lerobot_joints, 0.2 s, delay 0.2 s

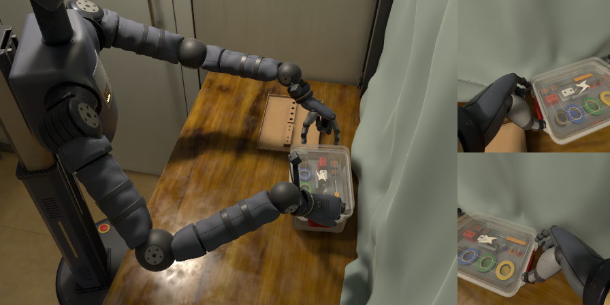R joints 30 39 -17 85 48 -61 35, 645 -317 133, 12 45 -89, 96 -27 0, 53, tips 12 -1 124, 13 94 125, 5 40 64, -9 38 59, -21 37 54. L joints 63 1 -53 42 59 -48 22, 714 -68 131, -12 -45 -89, -97 26 0, 53, tips 12 1 124, 13 -94 125, 5 -40 64, -9 -38 59, -21 -38 54. Torso joints 697. Base. Camera 319 -1022 1123, 8 69 -72, 99 -16 -4
{"right_j1.pos": 29.8, "right_j2.pos": 39.0, "right_j3.pos": -16.6, "right_j4.pos": 85.4, "right_j5.pos": 48.4, "right_j6.pos": -60.7, "right_j7.pos": 34.7, "right_grip.pos": 55, "right_thumb_x.pos": 12.0, "right_thumb_y.pos": -0.8, "right_thumb_z.pos": 123.9, "right_index_x.pos": 13.4, "right_index_y.pos": 94.2, "right_index_z.pos": 125.1, "right_middle_x.pos": 5.3, "right_middle_y.pos": 40.1, "right_middle_z.pos": 63.5, "right_ring_x.pos": -9.5, "right_ring_y.pos": 37.7, "right_ring_z.pos": 58.7, "right_little_x.pos": -21.0, "right_little_y.pos": 37.4, "right_little_z.pos": 54.1, "left_j1.pos": 62.8, "left_j2.pos": 0.5, "left_j3.pos": -53.5, "left_j4.pos": 42.3, "left_j5.pos": 59.2, "left_j6.pos": -47.7, "left_j7.pos": 21.8, "left_grip.pos": 55, "left_thumb_x.pos": 12.2, "left_thumb_y.pos": 0.8, "left_thumb_z.pos": 123.8, "left_index_x.pos": 13.3, "left_index_y.pos": -93.8, "left_index_z.pos": 125.5, "left_middle_x.pos": 5.3, "left_middle_y.pos": -40.5, "left_middle_z.pos": 64.1, "left_ring_x.pos": -9.5, "left_ring_y.pos": -37.7, "left_ring_z.pos": 59.0, "left_little_x.pos": -21.4, "left_little_y.pos": -37.7, "left_little_z.pos": 54.3, "t1.pos": 696.6, "forward.pos": 0.0, "left.pos": 0.0, "turn_left.pos": 0.0}

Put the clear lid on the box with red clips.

{"right_j1.pos": 29.3, "right_j2.pos": 38.3, "right_j3.pos": -17.0, "right_j4.pos": 84.4, "right_j5.pos": 48.3, "right_j6.pos": -59.3, "right_j7.pos": 34.1, "right_grip.pos": 55, "right_thumb_x.pos": 15.2, "right_thumb_y.pos": -0.3, "right_thumb_z.pos": 124.4, "right_index_x.pos": 15.4, "right_index_y.pos": 93.9, "right_index_z.pos": 125.4, "right_middle_x.pos": 5.3, "right_middle_y.pos": 40.4, "right_middle_z.pos": 64.3, "right_ring_x.pos": -9.7, "right_ring_y.pos": 38.3, "right_ring_z.pos": 59.0, "right_little_x.pos": -20.5, "right_little_y.pos": 37.7, "right_little_z.pos": 55.1, "left_j1.pos": 62.2, "left_j2.pos": -0.3, "left_j3.pos": -53.3, "left_j4.pos": 40.7, "left_j5.pos": 59.6, "left_j6.pos": -46.4, "left_j7.pos": 20.4, "left_grip.pos": 54, "left_thumb_x.pos": 16.7, "left_thumb_y.pos": -0.1, "left_thumb_z.pos": 124.6, "left_index_x.pos": 15.2, "left_index_y.pos": -93.3, "left_index_z.pos": 125.8, "left_middle_x.pos": 5.3, "left_middle_y.pos": -40.5, "left_middle_z.pos": 64.0, "left_ring_x.pos": -9.7, "left_ring_y.pos": -38.2, "left_ring_z.pos": 59.6, "left_little_x.pos": -20.6, "left_little_y.pos": -38.3, "left_little_z.pos": 55.2, "t1.pos": 696.6, "forward.pos": 0.1, "left.pos": 0.0, "turn_left.pos": 0.0}
